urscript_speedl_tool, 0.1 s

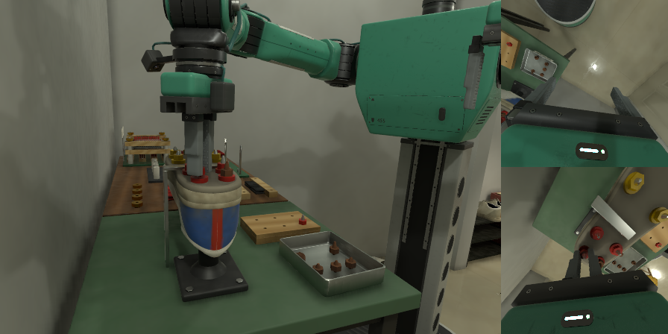R -68 93 428, 0 100 0, 37 0 93, 15. L 348 -10 399, 0 100 0, 69 0 -72, 110. Camera 286, 1 21 98, 100 -4 0

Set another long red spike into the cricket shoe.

speedl(in_tool([0.001, -0.002, -0.009, 0.00, 0.00, 1.98]), a=5) # right
rq_move(255) # right
speedl(in_tool([0.000, 0.000, 0.000, 0.00, 0.00, 0.00]), a=5) # left
rq_move(0) # left
